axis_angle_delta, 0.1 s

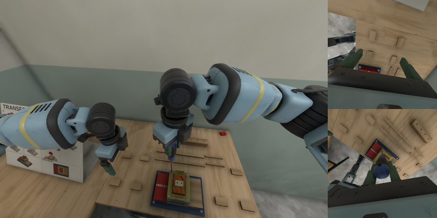R 396 -28 239, 0 -1 -100, 69 -72 0, 31. L 426 175 132, 1 0 -100, 99 -15 0, 106. Head 0 38. Camera 181 0 565, 79 0 -62, 0 -100 0

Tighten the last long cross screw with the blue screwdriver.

right position: 0.0 0.0 -0.2; rotation: 0.00 -0.02 -1.00 29.5; gripper: 0.0
left position: 0.0 0.0 -0.1; rotation: 0.24 0.94 -0.24 0.1
